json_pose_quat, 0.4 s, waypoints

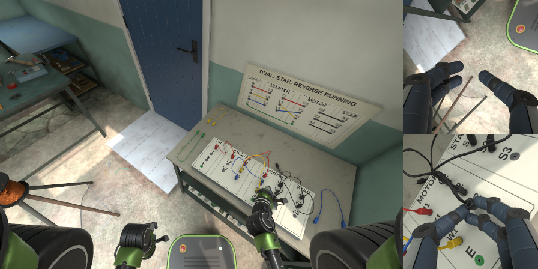R 326 -334 875, 28 -60 -75, -95 -7 -30, 0, tips 0 -10 145, 12 12 147, -12 -3 142. L 192 221 806, 43 7 -90, -89 -16 -44, 21, tips 0 20 145, 12 -19 147, -12 -19 147. Base. Head 0 53. Camera 104 0 1661, 61 0 -80, 0 -100 0
{"right": {"position": [0.326, -0.334, 0.875], "rotation": [0.116, 0.652, -0.671, 0.334], "gripper": 0.000, "thumb": [0.000, -0.010, 0.145], "index": [0.012, 0.012, 0.147], "middle": [-0.012, -0.003, 0.142]}, "left": {"position": [0.192, 0.221, 0.806], "rotation": [0.169, -0.746, 0.627, -0.148], "gripper": 0.021, "thumb": [0.000, 0.020, 0.145], "index": [0.012, -0.019, 0.147], "middle": [-0.012, -0.019, 0.147]}, "base": [0.000, 0.000, 0.000], "head": [0.000, 0.921]}

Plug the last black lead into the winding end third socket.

{"right": {"position": [0.322, -0.339, 0.861], "rotation": [0.097, 0.655, -0.680, 0.315], "thumb": [0.000, -0.001, 0.141], "index": [0.012, -0.008, 0.137]}, "left": {"position": [0.191, 0.220, 0.806], "rotation": [0.168, -0.745, 0.628, -0.147], "middle": [-0.012, -0.020, 0.147]}, "base": [0.000, 0.000, 0.001]}
